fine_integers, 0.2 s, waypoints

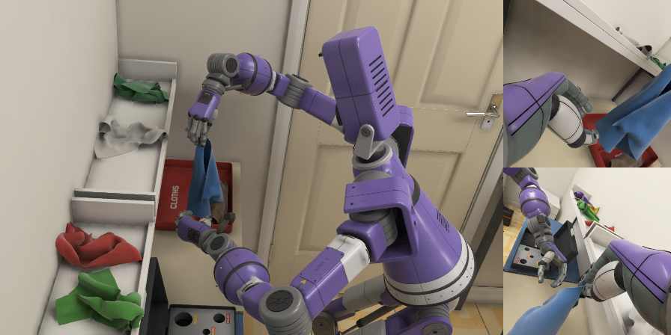R 550 -59 382, 4 21 -98, 21 95 21, 0, tips 12 45 123, 21 49 125, 1 50 127, -13 46 122. L 524 57 207, 6 -91 -41, -100 -6 0, 31, tips 15 -23 124, 21 -69 125, 4 -68 125, -13 -68 122. Base. Camera 242 1267 1305, 10 -80 -59, -98 -19 9
54988,-5858,38239,3423,30873,3286,0,1216,4477,12341,2119,4877,12517,140,4975,12669,-1252,4648,12187,52444,5669,20716,15681,-14794,10155,3066,1469,-2330,12393,2110,-6943,12500,407,-6849,12527,-1286,-6765,12193,0,0,0

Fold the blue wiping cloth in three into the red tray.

54896,-5903,38258,3655,30855,3258,0,1955,7677,10569,1880,2758,11476,555,3703,11974,-1252,4646,12188,53029,2777,21259,14965,-14747,10238,2493,1578,-2476,12397,2110,-6803,12505,407,-6571,12531,-1287,-6737,12193,-5,22,-5
